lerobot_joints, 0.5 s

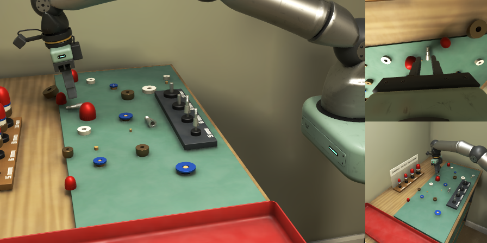R joints 9 61 -17 45 13 84 160, 687 -188 924, -15 0 -99, -2 -100 0, 27. Torso joints 496. Camera 738 1160 1435, -22 -89 -41, -97 24 -1
{"j1.pos": 9.1, "j2.pos": 60.9, "j3.pos": -17.3, "j4.pos": 45.2, "j5.pos": 12.6, "j6.pos": 83.7, "j7.pos": 160.0, "grip.pos": 24, "t1.pos": 495.7}

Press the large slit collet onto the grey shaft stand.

{"j1.pos": 10.2, "j2.pos": 65.4, "j3.pos": -17.8, "j4.pos": 37.8, "j5.pos": 13.6, "j6.pos": 88.2, "j7.pos": 164.9, "grip.pos": 24, "t1.pos": 495.7}
